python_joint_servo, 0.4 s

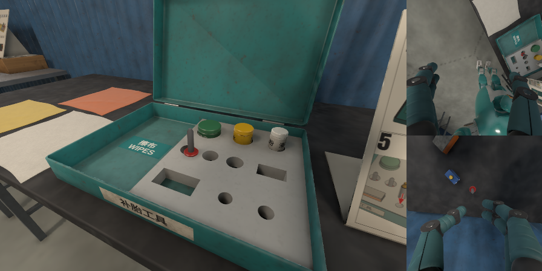R joints 102 114 -111 67 112 -81 -77, 278 -731 202, 4 -2 -100, 71 71 2, 28, tips 0 -23 146, 12 22 147, -12 21 146. L joints 131 60 -86 64 -61 115 -53, 474 233 484, 0 0 -100, 0 -100 0, 126, tips 0 75 145, 12 -74 147, -12 -74 147. Torso joints 483. Base. Head -31 32. Camera 185 -47 241, 73 -44 -52, -52 -85 0
right.servo_j([1.778, 1.991, -1.940, 1.166, 1.951, -1.406, -1.335])
right.gripper.move(0.028)
right.move_thumb(0.000, -0.023, 0.146)
right.move_index(0.012, 0.022, 0.147)
right.move_middle(-0.012, 0.021, 0.146)
left.servo_j([2.283, 1.044, -1.500, 1.117, -1.067, 2.006, -0.929])
left.gripper.move(0.126)
left.move_thumb(0.000, 0.075, 0.145)
left.move_index(0.012, -0.074, 0.147)
left.move_middle(-0.012, -0.074, 0.147)
torso.move(0.483)
base.move(0.000, 0.000, 0.000)
head.move(-0.549, 0.550)

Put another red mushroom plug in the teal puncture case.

right.servo_j([1.595, 1.859, -2.076, 1.047, 2.185, -1.217, -1.463])
right.move_index(0.012, 0.023, 0.147)
head.move(-0.547, 0.550)
